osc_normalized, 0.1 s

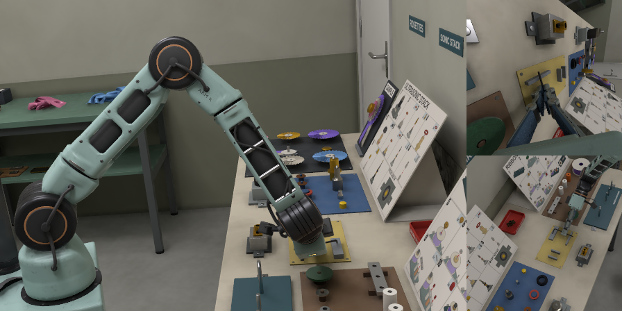R 569 63 27, 36 71 -61, 8 63 77, 2. Base. Camera 131 -1048 646, 23 92 -31, 96 -27 -10

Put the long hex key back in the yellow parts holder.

[0.000, 0.000, 0.000, 0.000, 0.000, 0.000, 0.91, 0.000, 0.000, 0.000]
